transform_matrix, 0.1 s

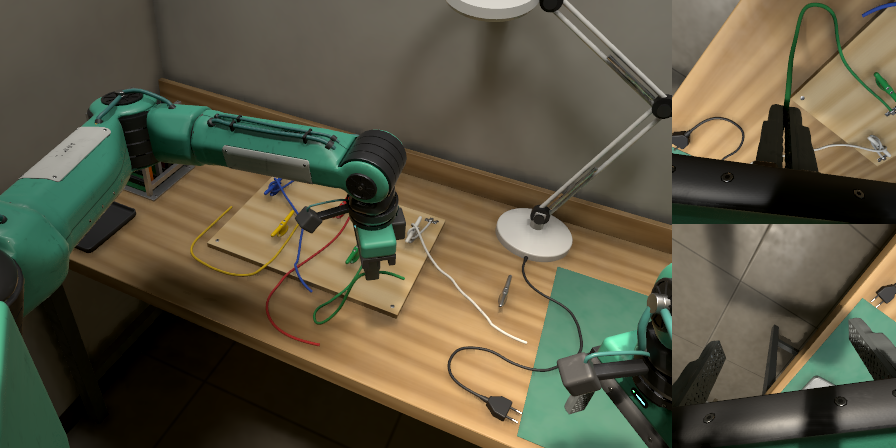R 634 -9 1069, 0 0 -100, 3 100 0, 110. L 554 388 968, 13 8 -99, 21 97 11, 4. Camera 256 -170 1581, 30 71 -64, 94 -34 6
right matrix: -1.000 0.031 -0.004 0.634 0.031 0.999 -0.004 -0.009 0.004 -0.004 -1.000 1.069; gripper: 0.110
left matrix: -0.970 0.207 0.129 0.554 0.218 0.972 0.082 0.388 -0.109 0.108 -0.988 0.968; gripper: 0.004

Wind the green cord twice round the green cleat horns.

right matrix: -0.999 0.032 -0.003 0.634 0.032 0.999 -0.003 -0.009 0.003 -0.003 -1.000 1.069
left matrix: -0.925 0.346 0.160 0.515 0.365 0.924 0.115 0.396 -0.108 0.165 -0.980 1.007; gripper: 0.000
